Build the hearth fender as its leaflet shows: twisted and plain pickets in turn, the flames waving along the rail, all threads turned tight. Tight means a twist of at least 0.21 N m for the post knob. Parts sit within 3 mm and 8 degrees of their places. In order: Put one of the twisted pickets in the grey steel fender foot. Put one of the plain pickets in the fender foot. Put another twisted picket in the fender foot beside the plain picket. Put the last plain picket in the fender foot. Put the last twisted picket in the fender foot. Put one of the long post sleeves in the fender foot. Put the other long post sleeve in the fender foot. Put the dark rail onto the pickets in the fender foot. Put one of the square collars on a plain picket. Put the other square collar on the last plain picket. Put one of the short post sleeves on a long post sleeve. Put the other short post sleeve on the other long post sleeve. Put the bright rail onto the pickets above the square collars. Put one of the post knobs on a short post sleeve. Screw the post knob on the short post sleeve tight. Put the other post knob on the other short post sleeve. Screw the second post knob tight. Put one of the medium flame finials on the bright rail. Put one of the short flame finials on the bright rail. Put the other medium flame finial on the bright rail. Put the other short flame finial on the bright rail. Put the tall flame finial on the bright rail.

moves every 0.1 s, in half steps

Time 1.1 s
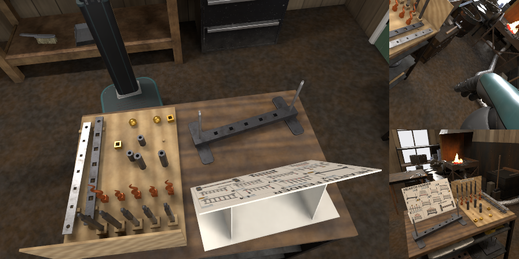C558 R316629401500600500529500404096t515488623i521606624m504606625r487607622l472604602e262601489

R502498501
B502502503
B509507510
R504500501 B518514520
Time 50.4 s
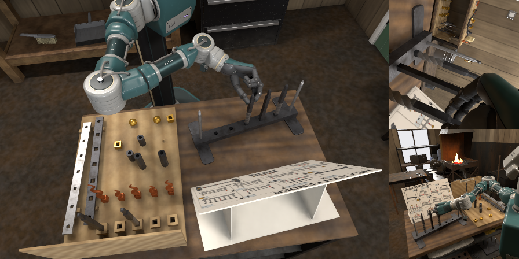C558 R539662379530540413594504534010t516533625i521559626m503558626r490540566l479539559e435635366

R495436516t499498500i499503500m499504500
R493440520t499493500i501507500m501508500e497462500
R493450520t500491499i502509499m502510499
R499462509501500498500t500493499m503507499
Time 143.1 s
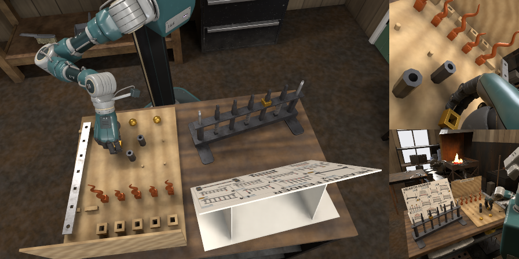C558 R425699359493600499509500400022t515527624i523565625m507564626r490541566l478539560e362668435

Rt500504500i500495500m500497500
Rt500502500i500499500m500498499
Rt500509498i500497499m499495498r500500498l501501498
Rt501516495i499494497m499492496r500500497
R502496501t501518494i499492497m499491496l501501497
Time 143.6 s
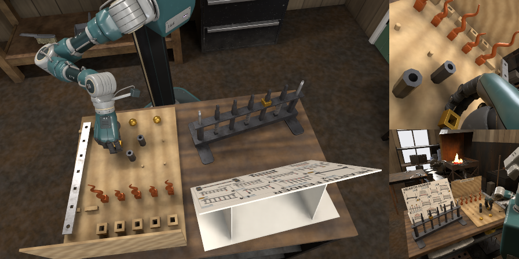C558 R425699359493600499509500400020t515528624i524563625m506563626r490541565l479539558e362668435

R506478502t501518494i499491497m500490496r500500497l501500497e504502488
R513458502t501517495r500500497e507498473
R535438506504500501500l500500498e509482440
R557428509509500501500r500500497l500500498e515466407
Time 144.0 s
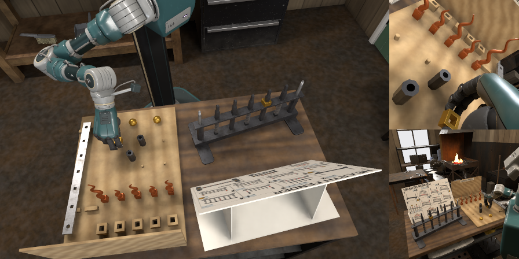C558 R428691360493600500509501400019t516528624i524563625m507562625r490541561l479540555e363667429

R576428511516498499500
R585430509521498498500r500501497l500501498
R589434513524498498500
R591436514526494499500
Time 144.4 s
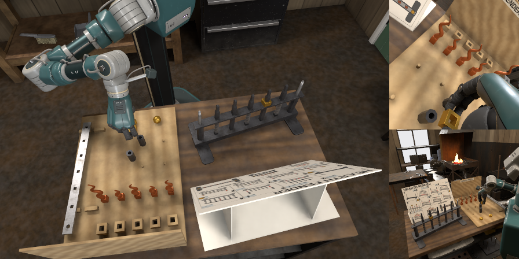C558 R445676362494599513510514401019t516528624i524562625m507562626r490541558l479540553e370652403

R593440515524484498500r500501498l500501498
R594440514521472498500
R594444516514468498500
R596446518507472497500
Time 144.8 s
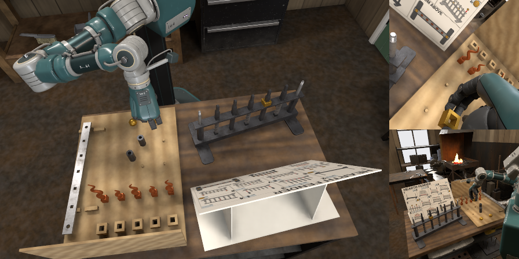C558 R465664365491596527526528408019t516528624i524562625m507562626r490542556l478541551e383632387

R598450519498484496500e565414461
R598452519492494497500e571414467
R598454519484500495500
R601460521479502495500
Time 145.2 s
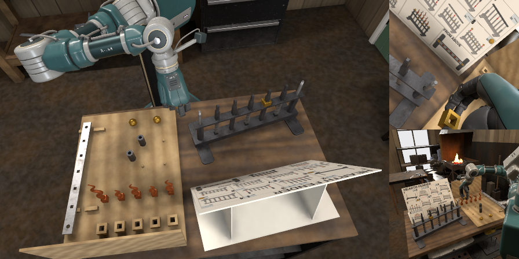C558 R486654368491597521533523408019t516528624i524562625m507562626r490542556l478541551e399613379

R602462519476504495500
R605470519475504494500
R606478517476502495500e601438497
R604488516481502496500e603448501
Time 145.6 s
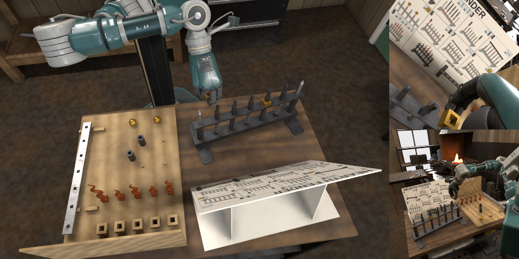C558 R508648371494600504531505405019t516528624i524562625m507562626r490542556l478541551e421599377

R594502514487502498500e595466502
R577514509492500497500e578484502
R549524504
R525524503
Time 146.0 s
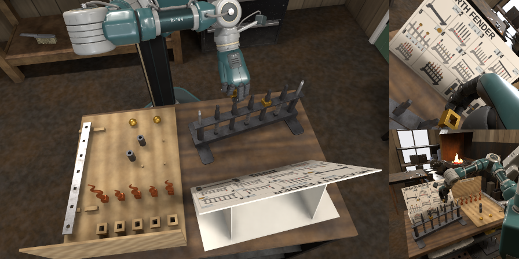C558 R525650372496600497531499405019t516528624i524562625m507562626r490542556l478541551e438594377

R508516503
R502504504498500499500
hold
hold
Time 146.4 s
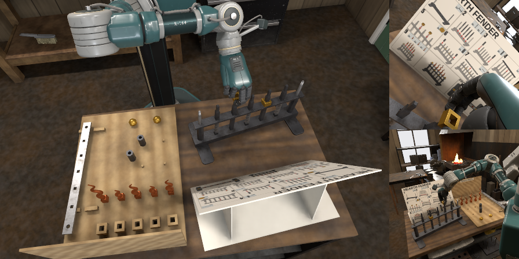C558 R526652372496600497531498405019t516528624i524562625m507562626r490542556l478541551e440594377

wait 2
R496500505
hold
Rt502518495r499501499
hold
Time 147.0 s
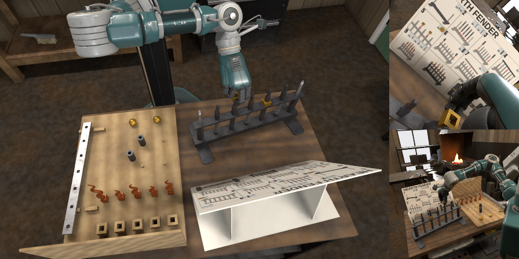C558 R526652372496600497531498405019t516528624i524562625m507562626r490542556l478541551e439594377

hold
R502498504500498503500
R502500504500498507500
R502508504
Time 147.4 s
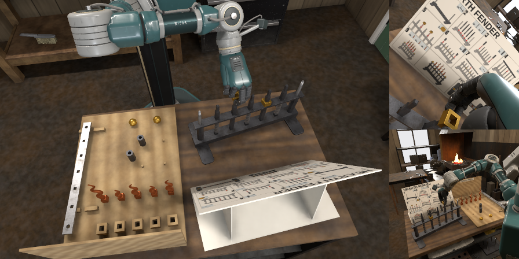C558 R526652372494600497532499405019t516528624i524563625m507562625r490543556l478542551e440594377

R500514503
R499516502
R499516502
R500516503
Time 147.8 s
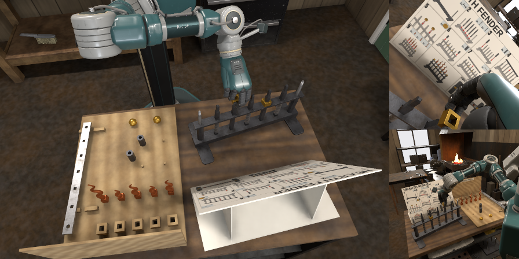C558 R526656372493600497532499405019t516528624i524563625m507562625r490543556l478542551e441595376

R500516503
R500516503
R498516503
R498516503
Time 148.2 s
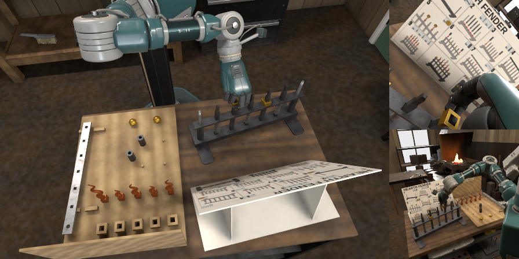C558 R526660372493600497532499405019t516528624i524563625m507562625r490543556l478542551e442597375

R500516503
R500510503
hold
hold
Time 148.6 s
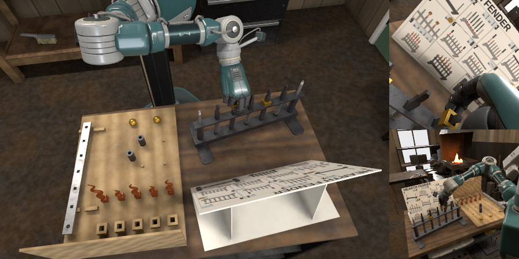C558 R526662372493600497532499405019t516528624i524563625m507562625r490543556l478542551e442598375

R500516503
R500534503502498501500e504510495
R500540503
R500534503
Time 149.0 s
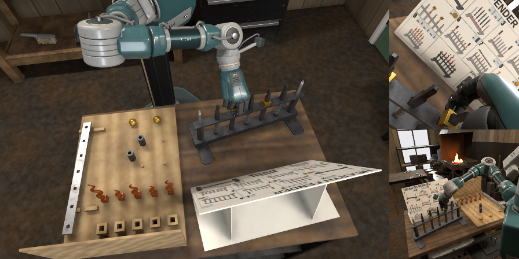C558 R526668372492600498533500405019t516528624i524563625m507562626r490543556l478542551e443600374

R500520503501500498500
hold
hold
hold
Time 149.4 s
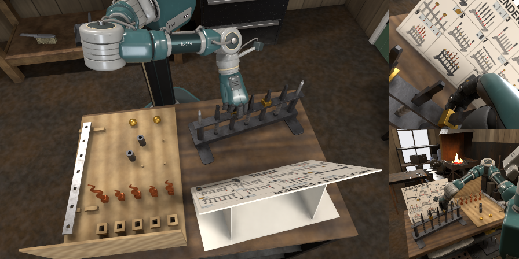C558 R526671372493600498533501406019t516529624i524563625m507562626r490543556l478542551e443601373

R500496503t501514496i499494498m499493497
R500490503t500505499i499498499m500498499
R500470503t500499500i500501500m500501500
R500448503t500499500i500501500m500501500
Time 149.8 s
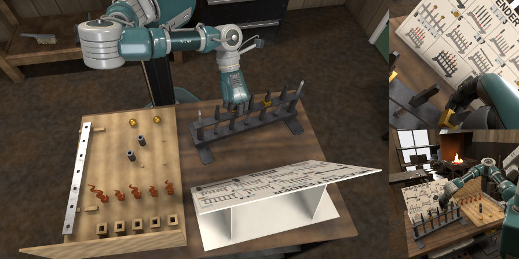C558 R526667372493600498533500405022t516527624i524564625m507564626r490543556l478542551e443600374

R500434503t500498500i500502500m500502500
R498430503t500498500i500502500m500502500e488472513
R493442503t500495500i500505500m500507500r500499501l500499501
R482460497t500495500i500506500m500508500r500499502
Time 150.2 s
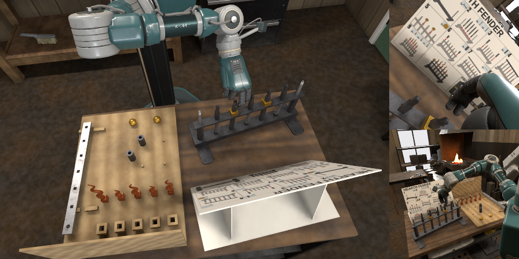C558 R525654372493600498533500405029t516524624i524567625m507568626r490542556l478541551e440595376

R457476488i500506500r500498506l501498505
R430482481500504500500r500499504l501499504
R407492475500508500500t499500500l501498504
R398504471498512499500r501498503l500500504e397536502
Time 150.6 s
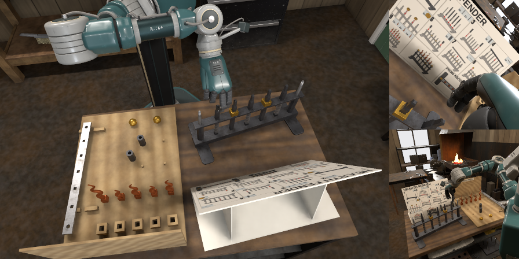C558 R509651367494600499529500404036t515521624i524572625m507573626r490541561l479539556e426598376

R396518467500516497500r501498503e396546507
R397524468501518498500r500499503e400556509
R400530467501518498500l501500502e405568512
R401536466498518499500r500501501e407574519
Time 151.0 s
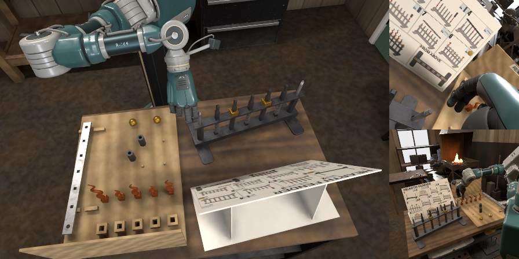C558 R487657360496600500517500401036t515522624i524572625m507573626r490539564l479539559e404610378

R403540467498518499500r500501501
R403542470498518499500r500501501
R404546472500518497500r500501501
R404548472500518497500
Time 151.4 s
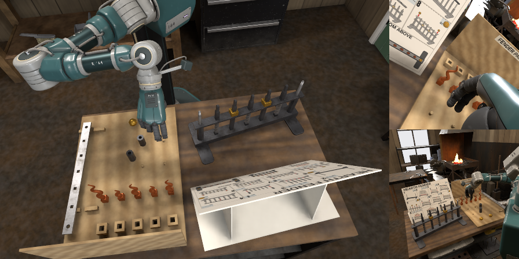C558 R467667353498600500504500400036t515522624i524572625m507573626r490540566l479539560e386628385

R404550472500518500500r500500501
R404552475500518500500
R408554480498516499500
R415556485498514499500
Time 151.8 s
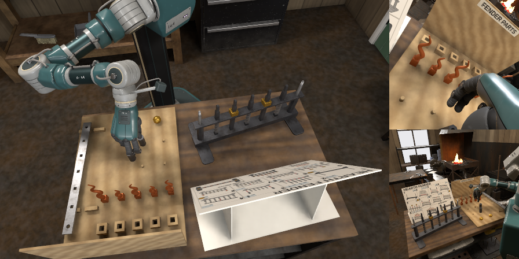C558 R447678348499600500492500400036t515522624i524572625m507573626r490540566l479539560e374647398

R434552492498510499500
R460544498500506500500
R482526502
R494510501
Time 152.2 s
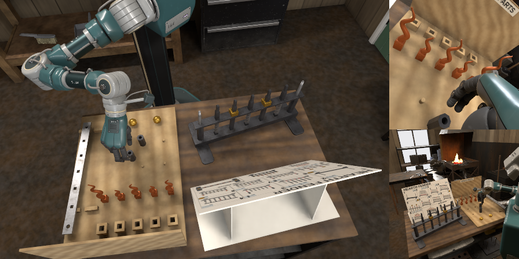C558 R438686347499600501488501401036t515522624i524572625m507573626r490540566l479539560e368654408

hold
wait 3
R503498500
hold
hold
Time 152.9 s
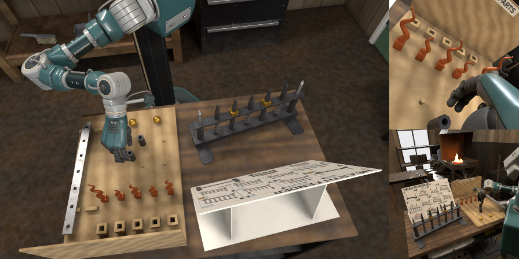C558 R439686347499600501488500401036t515522624i524572625m507573626r490540566l479539560e368654407

hold
R502512504
R502526504498500499500
R500528503
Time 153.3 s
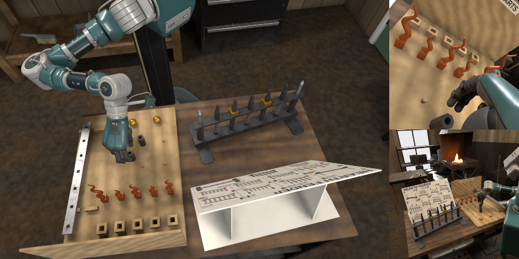C558 R439689347499600500488500401036t515522624i524572625m507573626r490540566l479539560e368654408

R500522503
R500512503
hold
hold
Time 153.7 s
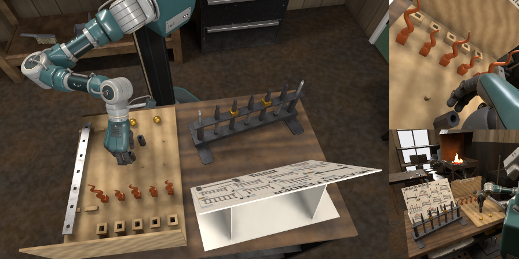C558 R439692347500600500488500401036t515522624i524572625m507573626r490540566l479539560e368654409

hold
Rt500505500i500496500m500494499
hold
Rt500505500i500496500m500494499
Rt500504500i500496500m500495500
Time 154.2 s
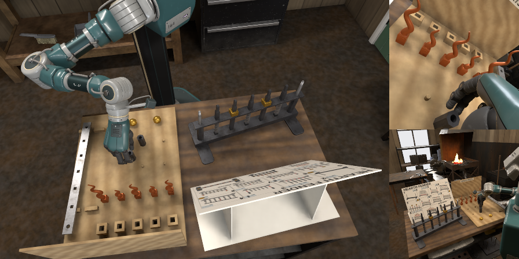C558 R439692347500600500488500401026t515527624i524568625m507567625r490540566l479539560e368654409

Rt500504500i500496500m500496500
Rt500504500i500496500m500496500
Rt500504500i500496500m500495500
Rt500502500i500496500m499500500
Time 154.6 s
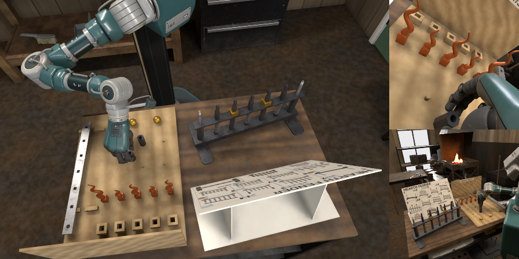C558 R439692347500600500488500401019t515530625i524563625m507563626r490540566l479539560e368654409

Rt500499500i500496500
Rt500501499i499500500m500499499
Rt501508498i499498499m500495499r500500499l500500499
Rt501512497i499497499m500494498r500500497l500500497
R502488501t501510498
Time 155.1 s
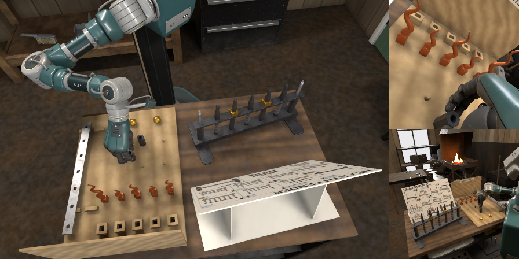C558 R439692347500600500488500401017t515531624i524562625m506563625r490540565l479539559e368654409

R502466501t501511497i499496499m500494498r500500497l501500497e504502495
R510442507t501512497i499494498r500500497l501501497e508500486
R523424516500496500500m500493498e514490473
R543418526500486500500t501513496i499493498m500492497r500500497l500500498e520476462
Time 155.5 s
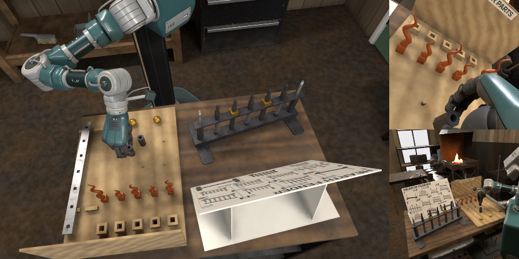C558 R441681348500600500489500401016t515532624i524562625m506562625r491540561l479540555e369653405

R561420535500474500500t501515496r500500497l500500498e520466458
R576428542500464500500t501517494i499492497m499491496l500500498e528460454
R583436545502460501500r500501497l500501498
R588444546500458500500t501516495l500501498
